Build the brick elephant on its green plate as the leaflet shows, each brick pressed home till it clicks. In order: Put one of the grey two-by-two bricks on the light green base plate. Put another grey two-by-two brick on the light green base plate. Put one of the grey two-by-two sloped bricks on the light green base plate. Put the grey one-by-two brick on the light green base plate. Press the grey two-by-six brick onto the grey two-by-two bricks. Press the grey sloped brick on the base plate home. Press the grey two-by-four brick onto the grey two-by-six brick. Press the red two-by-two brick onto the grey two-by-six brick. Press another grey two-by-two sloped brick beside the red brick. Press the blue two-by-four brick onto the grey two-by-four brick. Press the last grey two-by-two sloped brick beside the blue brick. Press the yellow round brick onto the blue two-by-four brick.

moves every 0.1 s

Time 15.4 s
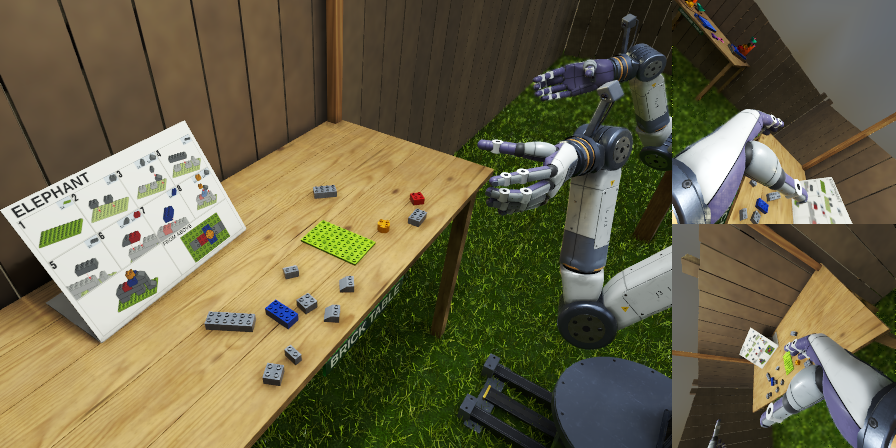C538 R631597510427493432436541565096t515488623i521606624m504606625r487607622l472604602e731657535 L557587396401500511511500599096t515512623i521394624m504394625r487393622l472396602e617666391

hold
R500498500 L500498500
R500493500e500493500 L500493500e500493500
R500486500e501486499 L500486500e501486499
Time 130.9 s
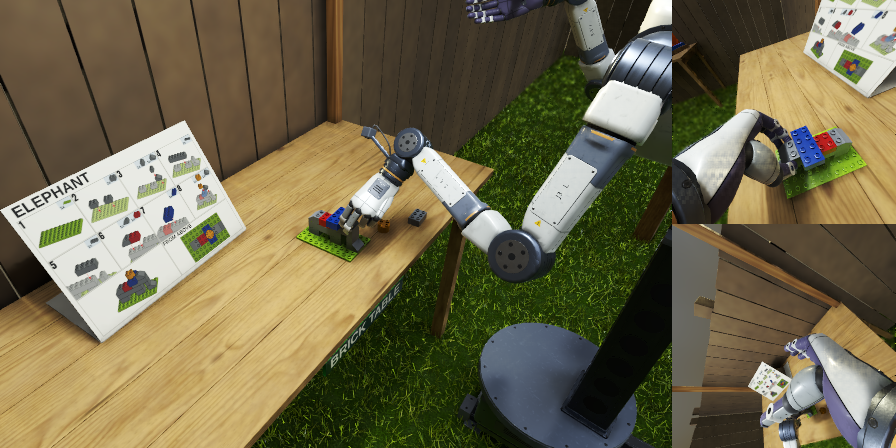C538 R593563552421493439442541570096t515488623i521606624m504606625r487607622l472604602e694623568 L508663459467592520555501583025t516474624i523434625m505434624r490457556l478459551e584640404

Lm500515494
hold
hold
L500506500t501483496i499509498m500508498
L500500500t499500500i500500501m499500500e496498499
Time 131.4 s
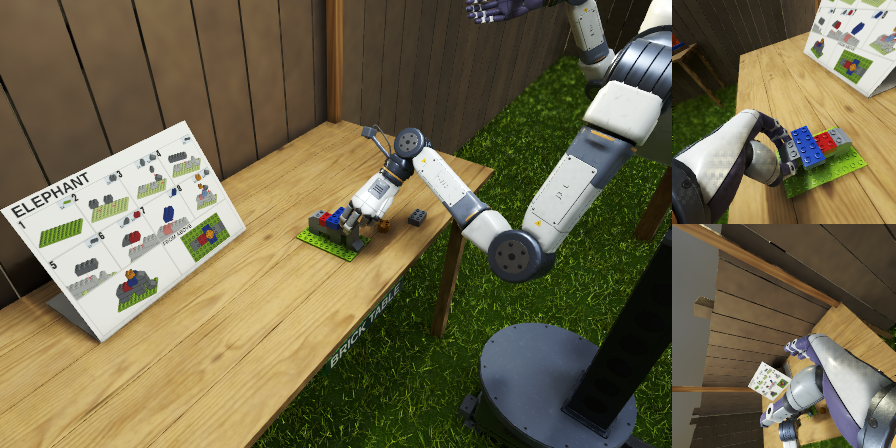C538 R592563552421493439442541570096t515488623i521606624m504606625r487607622l472604602e694623568 L508663458468592520555501583026t516475624i523433626m506433625r490457556l478459551e584640404

L499499500t500502500i500498500m500498500
L500498500t500504500i500496500m500496500
L500497500t500506500i500493499m500493500r500501502l500501501
L500494500t500501500i500497500m500497500l501502502
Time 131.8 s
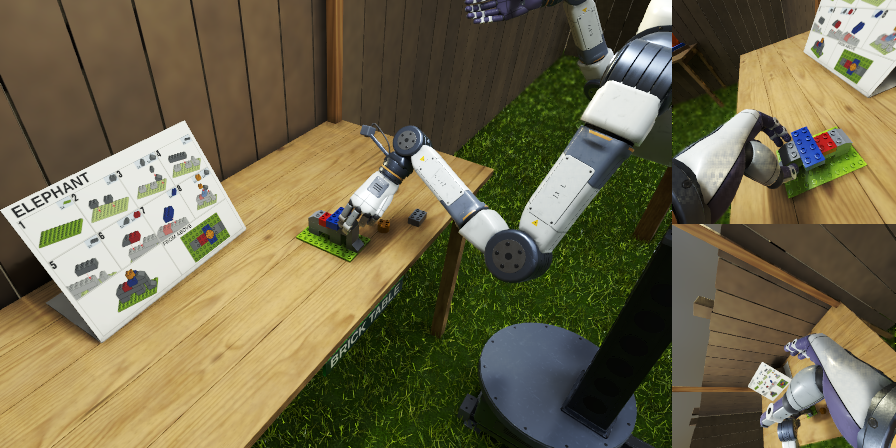C538 R592563552421493439442541570096t515488623i521606624m504606625r487607622l472604602e694623568 L508662458468593520555501583038t515480624i523428625m505428625r490457557l478459552e583640404

L500487500t500503500i500496500m500497500r500502506l501502505
L502479502500501500500t500502500i500497500m501497500r500501504l500500504
L508477507500507499500l500500503
L515481512499513499500t500503500i500497500m501497500r500500502l500500502
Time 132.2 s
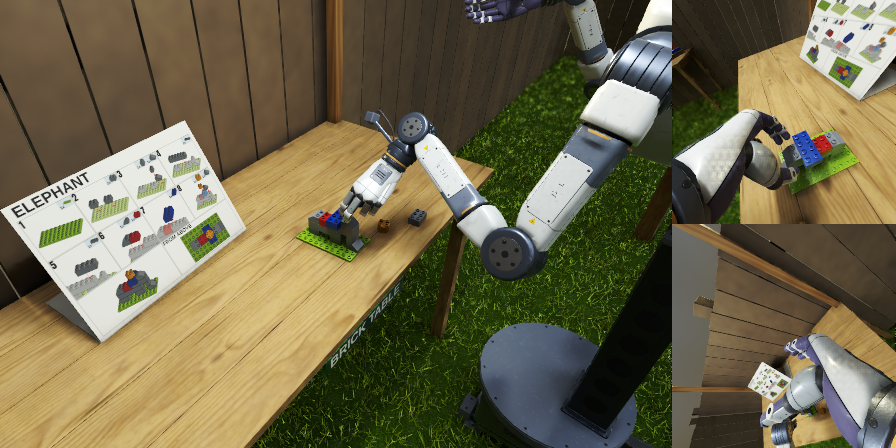C538 R592563552421493439442541570096t515488623i521606624m504606625r487607622l472604602e694623568 L511654461471593522561500579043t515482624i523424626m506424625r490459561l478460556e581639404

L521491516499516499500
L525500519499517499500m500498500r500500502l500500502e504499489
L526507521499518499500r500500502e505500489
L525511520499518499500r500500502l501500502e507500489
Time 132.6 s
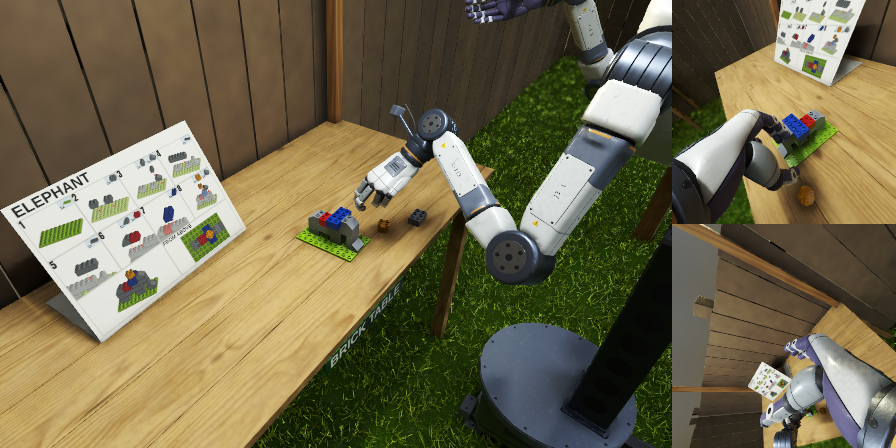C538 R592563552421493439442541570096t515488623i521606624m504606625r487607622l472604602e694623568 L521654469478594527579501562046t515484624i523423626m506422625r490459564l478461558e582638400

L523517518500518499500e508500487
L519521516500518499500r500501501
L514527512499517499500r500501501
L509529508499516500500
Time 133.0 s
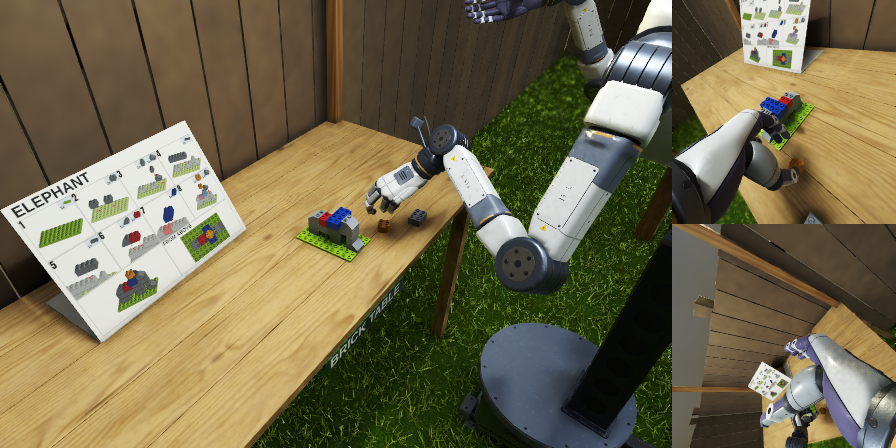C538 R592563552421493439442541570096t515488623i521606624m504606625r487607622l472604602e694623568 L529664475486594530592501540047t515484624i523423626m506422625r490460565l479461559e585638395

L505525504500513500500
L503519501500509499500
L501512500500505500500
L500507501
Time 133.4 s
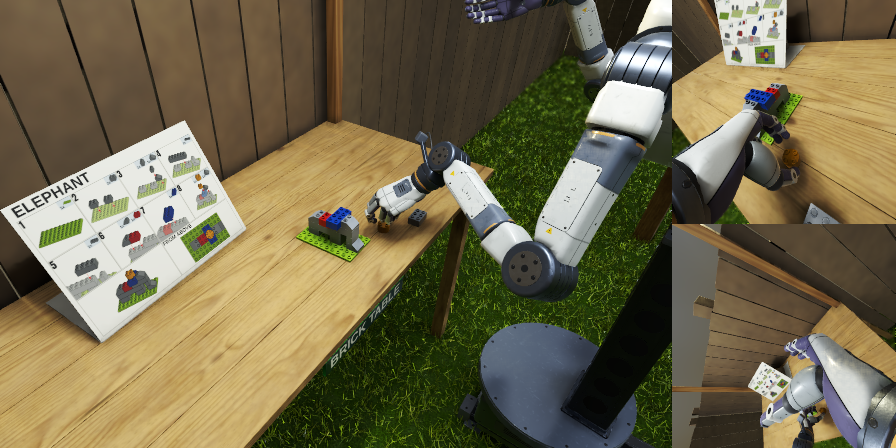C538 R592563552421493439442541570096t515488623i521606624m504606625r487607622l472604602e694623568 L530671476490594531596501528047t515484624i523423626m506422625r490460566l479461559e587637390

hold
hold
hold
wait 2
L500508499
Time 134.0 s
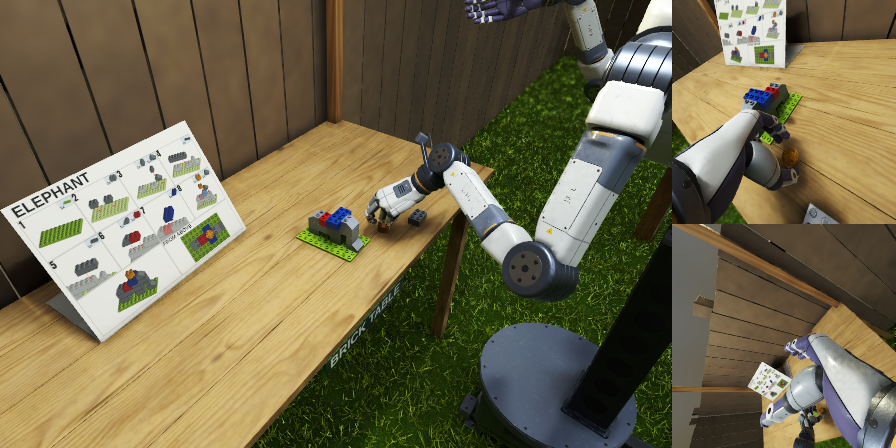C538 R592563552421493439442541570096t515488623i521606624m504606625r487607622l472604602e694623568 L530672476490594531596501529047t515484624i523423626m506422625r490460566l479461559e587637390

L499515499t500495500i500505500m500504500e501499499
L499516499
L499512500t500495500i500506500m500504500
Lt500496500i500506500m500504500
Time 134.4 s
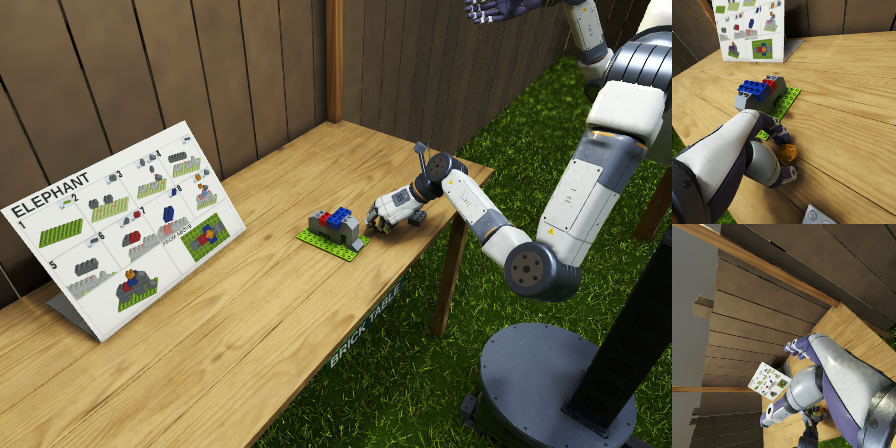C538 R592563552421493439442541570096t515488623i521606624m504606625r487607622l472604602e694623568 L530678476490594531596501529037t516479624i523429626m506427625r490460566l479461559e588637389

L501502500t499496500i500506500m500504500
Lt499496500i500506500m500504500
L500500500t500496500i500506500m500504501
L499498500t500501500i500501500m500504501
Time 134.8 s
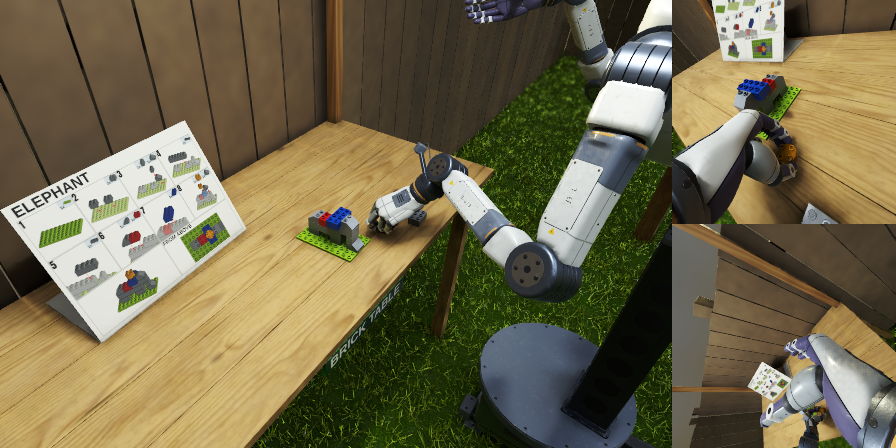C538 R592563552421493439442541570096t515488623i521606624m504606625r487607622l472604602e694623568 L530678476490594531596501529028t515476625i524434626m506432626r490460566l479461559e588637390

L499491500t500501500m500505500
L499481500500501500500m500506500
L497468499500505500500t500498499i500502499m500501499
L494460497500509500500t501485497i499508498m500505498r500500499l500500499e480485489
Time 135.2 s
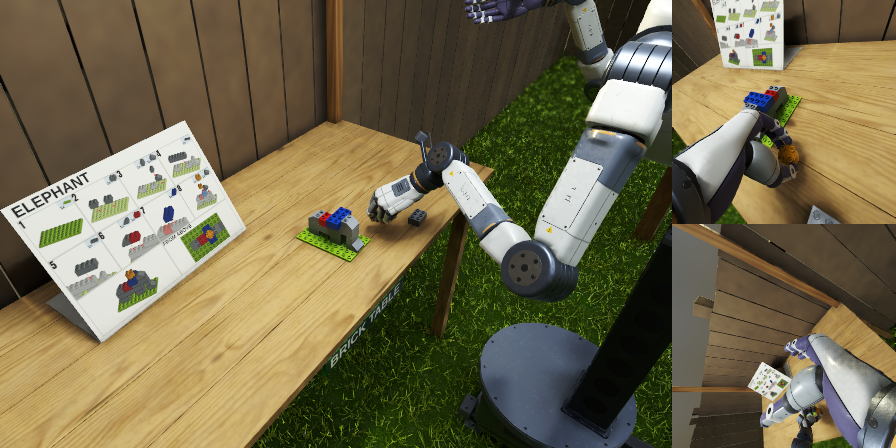C538 R592563552421493439442541570096t515488623i521606624m504606625r487607622l472604602e694623568 L529668476491594532597501524028t515478624i523435625m506435626r490460566l479461559e586635388

L487456494500510500500t502474493i499513496m499510495r500500497l500500497e475479485
L479458491500511500500t503473492i498513496m499512495e474475483
L469468487500511500500t503476493i498512496r500500497l501500497e476472480
L461479483500511500500r500500497l501499498
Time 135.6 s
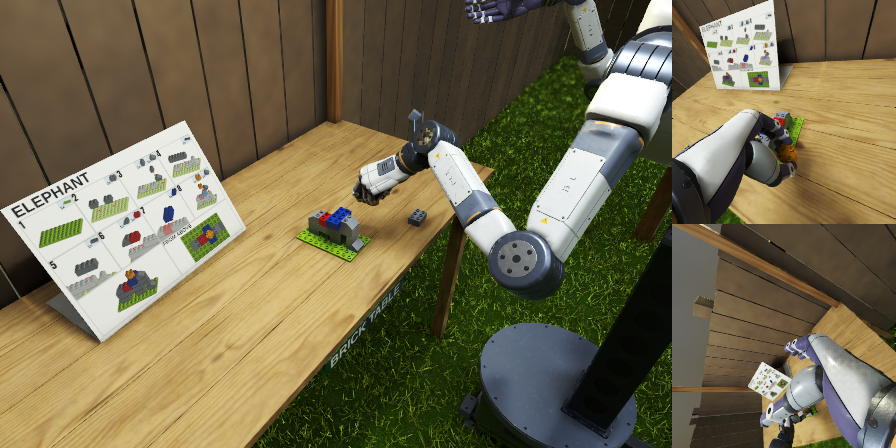C538 R592563552421493439442541570096t515488623i521606624m504606625r487607622l472604602e694623568 L521654472495594533599501511024t515475624i523436625m506435625r490460562l479461556e576625381

L459489482500510500500l501499498
L462496484500509501500t502475492i498513496r500500497l500500498
L469503486501508501500l500500498
L477507490501506500500t503472490i498515495m500513494r500499497l500500498
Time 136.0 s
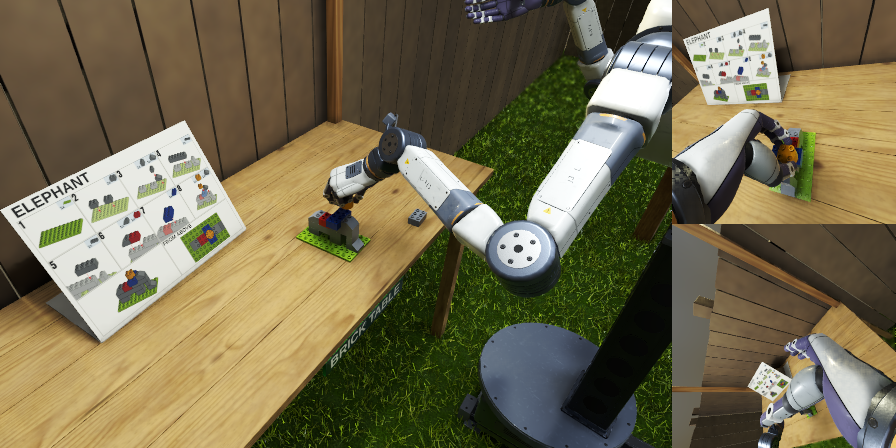C538 R592563552421493439442541570096t515488623i521606624m504606625r487607622l472604602e694623568 L504652465500594533600501495024t515475624i523436625m506435625r490460559l479460553e570616375

L486509493500503500500t503469488i498516494m500515493l500499498
L492508497500501501500t503472491i498515495m500513495
L497507499t502477493i498513496m500511496r499499499l500499499
L499505499500500500500l500499499
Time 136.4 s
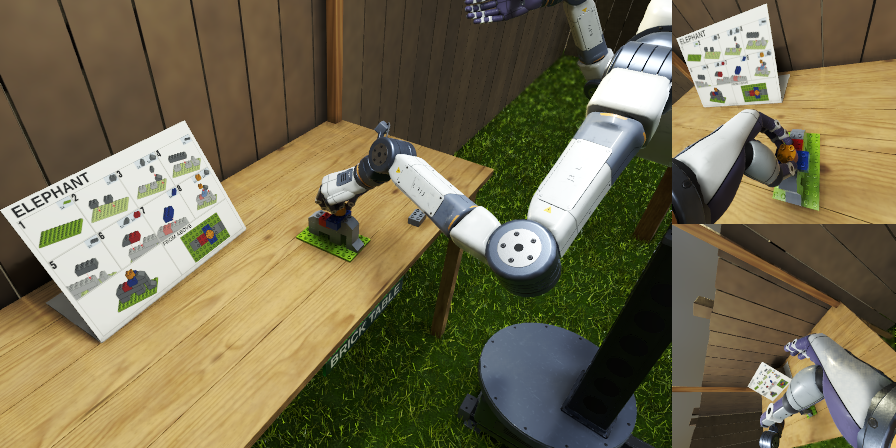C538 R592563552421493439442541570096t515488623i521606624m504606625r487607622l472604602e694623568 L501655463500594533600502493024t515475624i523436625m506435625r490458557l478459552e570615374

Lr500499499
Lr500499499
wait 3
L500501500499498500500
L499502499498495501500
